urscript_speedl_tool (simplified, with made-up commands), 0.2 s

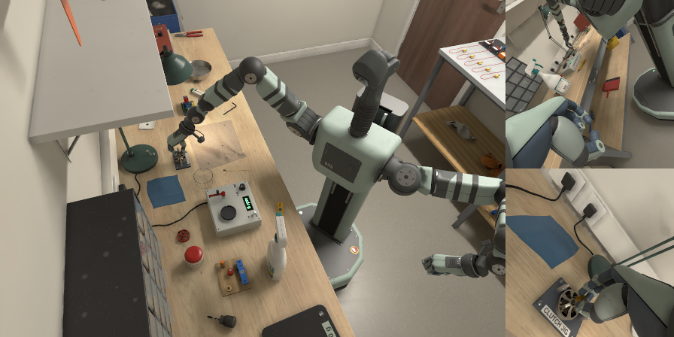R -293 1057 913, -1 100 0, -95 -1 -30, 7, tips 13 27 104, 20 46 106, 5 46 105, -8 36 47. L 583 1000 390, 0 100 1, 94 0 -35, 6, tips 14 -26 90, 15 -53 92, 5 -36 63, -9 -34 56. Base. Camera 1115, 2 79 62, 100 -2 0

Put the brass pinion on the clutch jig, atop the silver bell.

right: speedl(in_tool([0.000, -0.004, 0.024, 0.00, 0.00, 0.00]), a=5)
right: rq_move(255)
right: set_thumb([0.000, 0.000, 0.000])
right: set_index([0.000, 0.000, 0.000])
right: set_middle([0.000, 0.000, 0.000])
right: set_ring([0.000, 0.000, 0.000])
left: speedl(in_tool([0.000, 0.000, 0.000, 0.00, 0.00, 0.00]), a=5)
left: rq_move(237)
left: set_thumb([0.000, 0.000, 0.000])
left: set_index([0.000, 0.000, 0.000])
left: set_middle([0.000, 0.000, 0.000])
left: set_ring([0.000, 0.000, 0.000])
set_base([0.000, 0.000, 0.00])
